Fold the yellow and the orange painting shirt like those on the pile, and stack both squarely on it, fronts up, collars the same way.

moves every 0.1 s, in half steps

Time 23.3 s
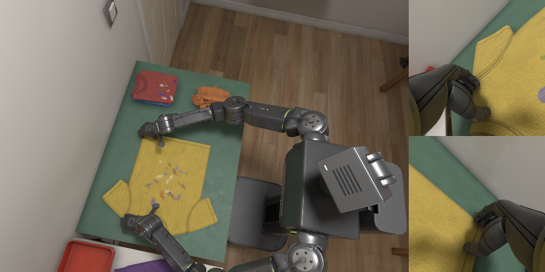C570 R450783347500600500402500519043t513511604i518568605m503568605r490568602l477569592e546725358 L443783252500600500598500481044t512489604i518432605m503432605r490432602l477431592e522727198

hold
Rt500499501 L501504501
Rm500500501 Li500501500
Rt500505500i500495500m500496500r500495500l500496500 Lt500495500i500505500m500504500r500505500l500505500
hold
Ri500495500m500495500r500495500l500496500 Li500505500m500504500r500505500l500505500
Rt500505500i500495500m500496500r500495500l500496500 L501504499t501496500i500505500m500504500r500505500l500505500
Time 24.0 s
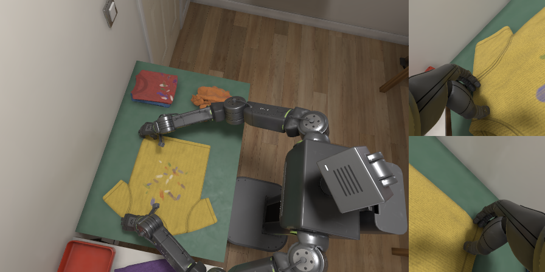C570 R450783347500600500402500519037t513513605i518563605m503564605r490564602l477565592e546725358 L443783252500600500598500481038t512486604i518436605m503435605r490436602l477435592e522727199

Ri500495500m500496500r500495500l500496500 Lt501496500i500505500m500504500r500505500l500505500
Rt500505500i500495500m500496500r500495500l500496500 Lt501496500i500505500m500504500r500505500l500505500
Rt500505500i500495500m500496500r500495500l500495500 Lt500495500i500505500m500504500r500505500l500505500
Rt500506500i500495500m500496501r500495500l500495500 Lt500495500i500505500m500504500r500505500l500505500
Rt500506500i500495500m500496500r500495500l500495500 Lt500495500i500505500m500504501r500505500l500505500
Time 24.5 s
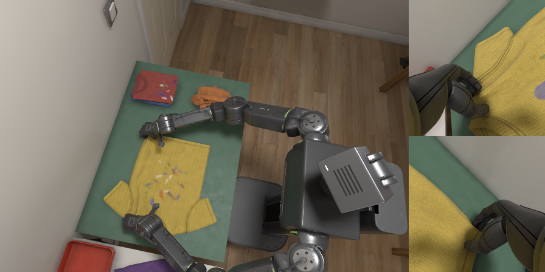C570 R450783347500600500402500519028t513516605i518556605m504558605r490556602l477558592e546725358 L443783252500600500598500481029t512483605i518442605m504441605r490444602l477443592e522727199

Rt500507500i500495500m500495500r500495500l500495500 Lt500495500i500505500m500504501r500505500l500505500
Rt500507500i500494500m500495500r500495500l500495500 Lt500494500i500506500m500505500r500505500l500505500
Rt500508499i500494500m500495500r500495500l500495500 Lt500494500i500506500m500506500r500505500l500505500
Rt500508499i500494500m500495500r500495500l500495500 Lt500494500i500506500m500506500r500505500l500505500
Rt500508499i500494499m500495500r500494500l500494500 Lt500494500i500506500m500505500r500505500l500505500
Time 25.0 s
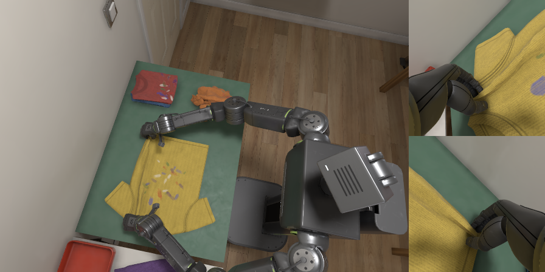C570 R450783347500600500402500519014t512523605i518549606m504551605r490548602l477551592e546725358 L443783252500600500598500481016t512478605i518449606m504449606r490451602l476451592e522727199

Ri500493500m500495500r500494500l500494500 Lt500493500i500506500m500506500r500505500l501505500
Rt500506500i500494499m500495500r500494500l500494500 Lt500493500i500507500m500506500r500506500l501505500
Rt500506500i500494499m500495500r500494500l500494500 Lt500492499i500507499m500506500r500506500l500506500
Rt500506500i500494498m500495500r500495500l501494500 Lt500492499i500508498m500506499r500506500l500505500
Rt500502499m500495499 Lm500506499
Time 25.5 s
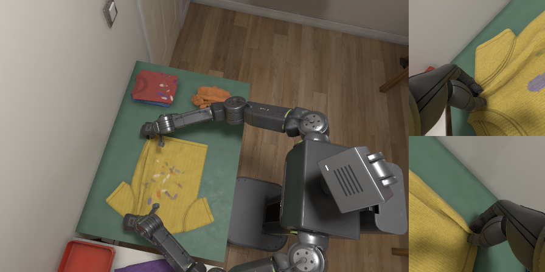C570 R450783347500600500402500519003t512527605i518543606m504543606r489540603l476542592e546725358 L443783252500600500598500481003t512472605i518457606m503456606r489460603l476459592e522727199

Rm500494499 Lt501491498i499504499m500503499
Rt502517495i499493498m500497498 Lt502476491i498512495m500507496
Rt503530488i498487494m500495496 Lt505464482i498519491m501510494
Rt506540479i497481490m501493495 Lt506460477i498521489m501512493
Rt505537479m501492495
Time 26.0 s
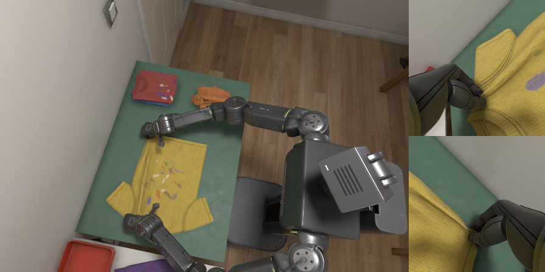C570 R450783347500600500402500519000t512530605i517543606m503541605r490538603l477539592e546725358 L443783252500600500598500481000t512471605i517459605m504458606r489461603l477460592e522727199

hold
hold
Ri497479489
hold
Rm499490494
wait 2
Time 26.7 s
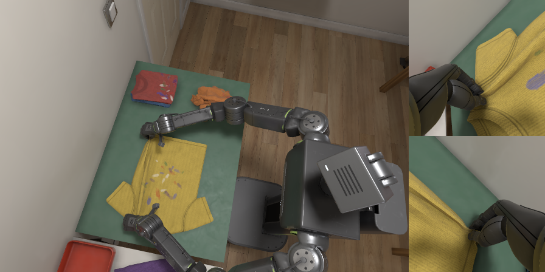C570 R450783347500600500402500519000t513531604i519543606m507542605r490538603l477539592e546725358 L443783252500600500598500481000t513471605i518458605m505457606r489461603l477460592e522727199

Rm497490495
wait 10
R503502500 L500504500
R503498500 L500500500e496494501
R501492499 L501494501
R501484499 L501488501
R504476499 L501480501
R504470499e498484513 L503474500
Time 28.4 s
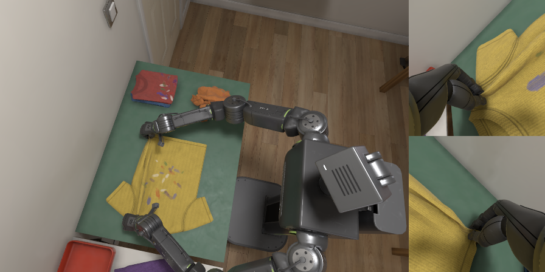C570 R450781347500600500402500519000t513531604i519543606m507542605r490538603l477539592e546725359 L443782253500600500598500481000t513470605i518458605m505457606r489461603l477460592e522726198

R507468499e497484511 L504472502
R506466497 L504470502
R507462499 L501468501
R507458499 L503466500
R510452499500500503500 L503462500500500503500
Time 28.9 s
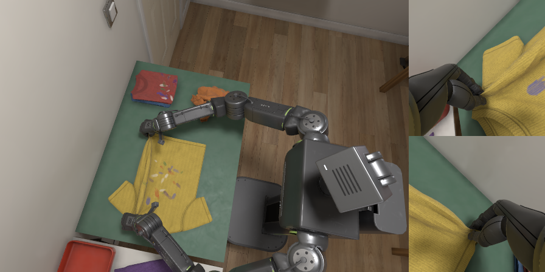C570 R451774347500600500402500519000t513531604i519543606m507542605r490538603l477539592e547722362 L443775253500600500598500481000t513470605i518458605m505457606r489461603l477460592e521724197

R513448499501500504500 L506458500501500504500
R517442498501500507500 L506452500503500506500
R519438497501500507500 L507450502503500506500
R519438497501500507500 L508450500501500507500
R517440498 L508454500501500507500
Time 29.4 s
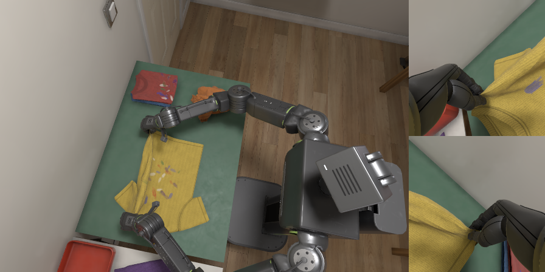C570 R453762346495600501402495519000t513531604i519543606m507542605r490538603l477539592e550719368 L443766253496600501598504481000t513470605i518458605m505457606r489461603l477460592e521721193

R517446498501500504500 L506458500501500507500
R516452499501500504500 L504464499
R513462499501500504500 L504470499501500504500
R508474500 L506478500
R506486500500500503500
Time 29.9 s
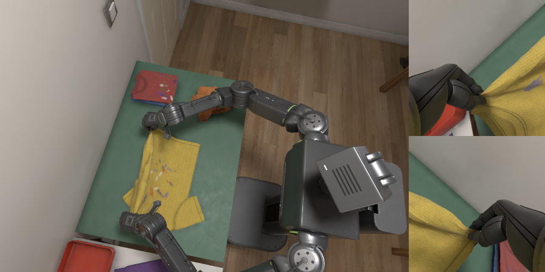C570 R456753346492600502402492519000t513531604i519543606m507542605r490538603l477539592e551717372 L444759253492600502598508481000t513470605i518458605m505457606r489461603l477460592e522720191

L503494500
hold
R501498499
hold
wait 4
R503494500 L501494501
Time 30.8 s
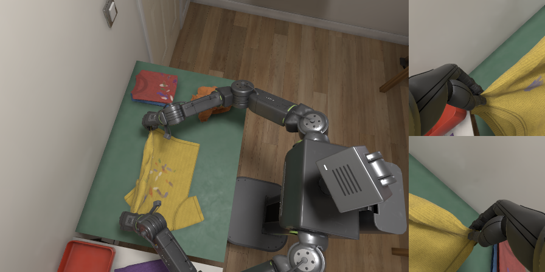C570 R456752346491600502402491519000t513531604i519543606m507542605r490538603l477539592e552717372 L444758253492600502598508481000t513470605i518458605m505457606r489461603l477460592e522719191

R504488502 L501488501500500503500
R503476503501500504500e498486507 L500478503501500504500
R504466504 L500470503501500507500e494486497
R503454506501500507500 L498460504501500507500
R503444506501500510500 L497452506502500509500
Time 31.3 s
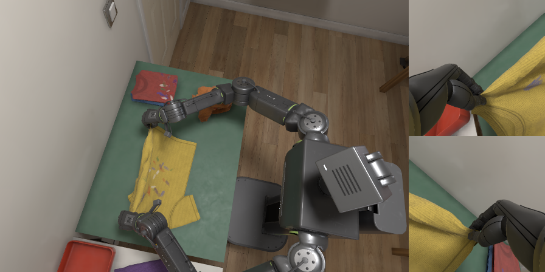C570 R456746347489599502403488519000t513531604i519543606m507542605r490538603l477539592e552715374 L443753254488599502598512481000t513470605i518458605m505457606r489461603l477460592e521718190

R501438507501500510500 L497444508502500509500
R501432510502500511500 L497440508502500511500
R502428511502500511500 L497434508502500511500
R502426511502500511500 L495432510501500513500
R501422510502500511500 L495430510501500513500
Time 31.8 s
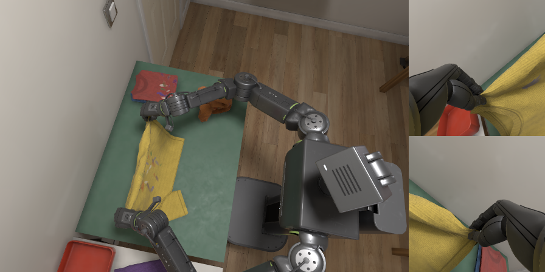C570 R455731349480598504404480519000t513531604i519543606m507542605r490538603l477539592e553710377 L442740256480598504596520482000t513470605i518458605m505457606r489461603l477460592e520714190

R501424510502500511500 L494432511501500513500
R501426510504500513500 L493432510504500513500
R501430510504500513500 L493436510504500513500
R501436510502500511500 L493440510502500511500
R500442508501500510500 L493448510501500510500
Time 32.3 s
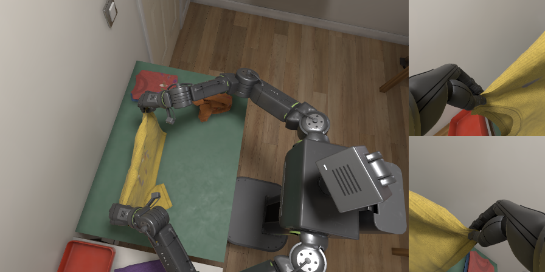C570 R455717351472596506406471519000t513531604i519543606m507542606r490538603l477539592e553706379 L440726258472596505594529482000t513470605i518458606m505457606r489462603l477460592e518710191

R497448508501500510500e498478504 L490452509501500510500
R497452508501500510500 L490454509501500510500
R493452510502500511500 L487456509504500510500e490480512
R491452511502500511500 L485454511504500510500
R487452512502500511500 L481454512502500511500
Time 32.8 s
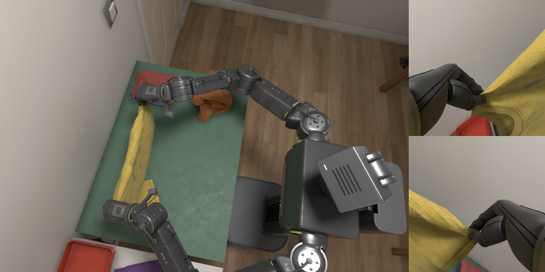C570 R453706353465593507408464518000t513531604i519543606m507542606r490538603l477539592e552702379 L436717260465594507592535482000t513470605i518458606m505457606r489462603l477460592e516707193

R484454512501500510500 L478456512502500511500
R481454512501500510500 L477456513502500511500
R480454513502500511500 L475456514502500511500
R478456512504500510500 L474456513501500510500
R480458513504500510500 L477460513501500510500
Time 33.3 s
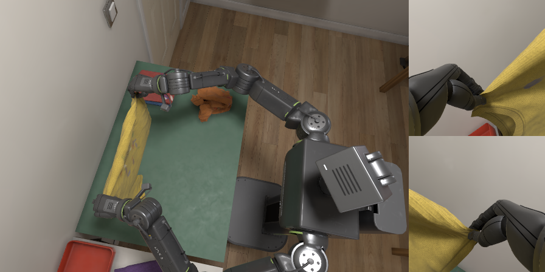C570 R448697356459591508411458517000t513532604i519543606m507542606r490538603l477539592e550698378 L430708263458591508589542483000t513470605i518458606m505457606r489462603l477460592e514703198

R480460513501500510500 L477462513501500510500
R480462510501500510500 L478464512502500509500
R480466510502500509500 L480466510502500509500
R483468511502500509500 L481470509502500509500
R486474508 L483474508501500507500
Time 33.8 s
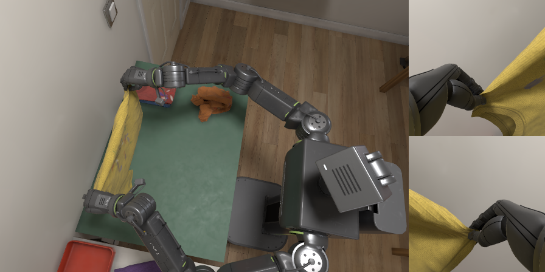C570 R443690359453588509414452517000t513532604i519543606m507542606r490538603l477539592e548695376 L425701266453588509586548483000t513470605i518458606m505457606r489462603l477460592e512700203

R488478505500500506500 L486480505500500506500
R493484504501500504500 L490484504501500504500
R496488504501500504500 L494488503
hold
hold
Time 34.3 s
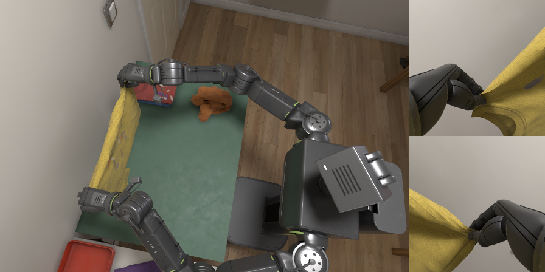C570 R441687360451587510415450517000t513532604i519543606m507542606r490538603l477539592e547694375 L423698267451587510585550484000t513470605i518458606m505457606r489462603l477460592e511699205

hold
hold
hold
hold
hold
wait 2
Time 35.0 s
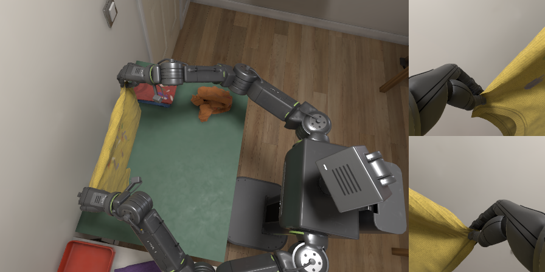C570 R441687360451587510415450517000t513532604i519543606m507542606r490538603l477539592e547694375 L423698267451587510585550484000t513470605i518458606m505457606r489462603l477460592e511699205

hold
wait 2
R499494499 L499496499
R493492501 L494492500500500503500
R486486502500500503500 L486486502
R480482502 L479482503501500504500
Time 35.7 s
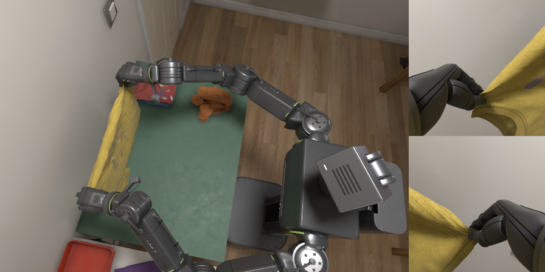C570 R439686360451586510415450517000t513532604i519543606m507542606r490538603l477539592e546693374 L421697267451586510585550484000t513470605i518458606m505457606r489462603l477460592e511698206

R476480503501500504500 L474480505501500504500
R474478505501500504500 L476480506500500506500
R479482503501500504500 L481482503
R486486502 L487486504
R499494501 L497494500
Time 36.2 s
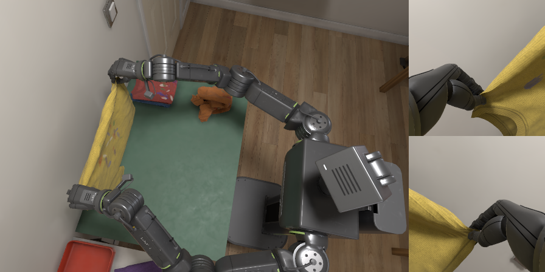C570 R434683361449585510416448516000t513532604i519543606m507542606r490538603l477539592e543690369 L416694268449585510584552484000t513470605i518458606m505457606r489462603l477460592e510696210

R510502499 L509502498501500501500
R523514495 L523512495
R534522493 L533522492
R541528492 L540530490e509520465
R546532491e530528535 L546534491e513524461
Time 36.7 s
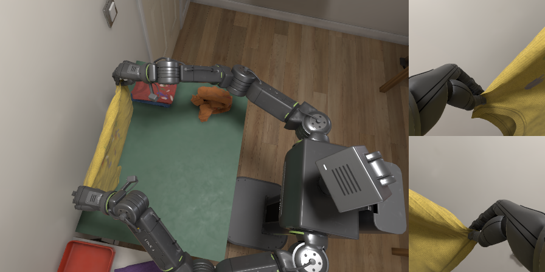C570 R438686360448585510417447516000t513532604i519543606m507542606r490538603l477539592e546694373 L420697267448585510583553484000t513470605i518458606m505457606r489462603l477460592e511699206

R549536491 L549536491
R549536491 L549536491
R547538492500500500500 L546536491
R546536491 L546534491
R546536491 L543534491
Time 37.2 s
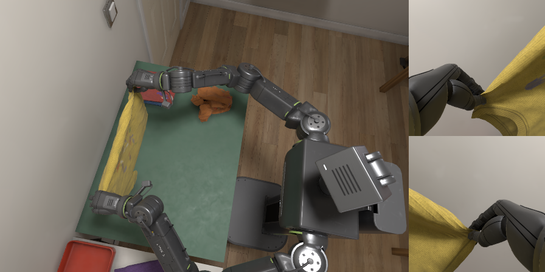C570 R448694359448585510417447516000t513532604i519543606m507542606r490538603l477539592e553700380 L430705266448585510583553484000t513470605i518458606m505457606r489462603l477460592e514705198

R546536491 L544536489
R546538491 L546536491
R547538489 L547538492
R549540491500500497500 L547538492
R551540491 L547540489
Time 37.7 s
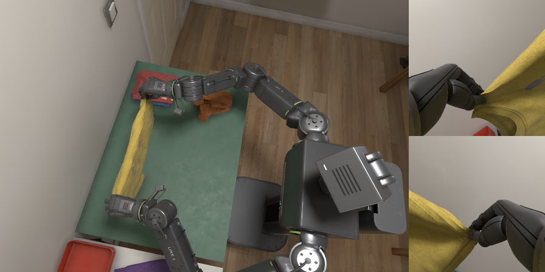C570 R457702357448585510417447516000t513532604i519543606m507542606r490538603l477539592e560705385 L439713264448585510583553484000t513470605i518458606m505457606r489462603l477460592e517710192

R551542491 L549540491
R551542491499500499500 L550542489
R550544489e537512520 L550542489e521518473
R551544488499500496500e536510519 L550542489
R553544490 L550542489
